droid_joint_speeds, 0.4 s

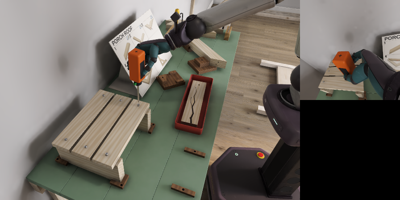R joints 12 21 9 97 79 17 -25, 679 59 292, 40 70 -59, 87 -50 0, 36, tips 15 20 125, 23 71 125, 5 71 125, -10 42 56, -22 41 51. Torso joints 603. Base. Camera 608 679 721, 3 -74 -67, -100 -5 0

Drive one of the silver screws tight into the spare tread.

[0.05, 0.05, 0.07, 0.03, 0.19, -0.04, -0.23, 0.78, 0.000, 0.000, 0.000, 0.000, 0.000, 0.000, 0.000, 0.000, 0.000, 0.000, 0.000, 0.000, 0.000, 0.000, 0.000, 0.000, 0.000, 0.000, 0.000]
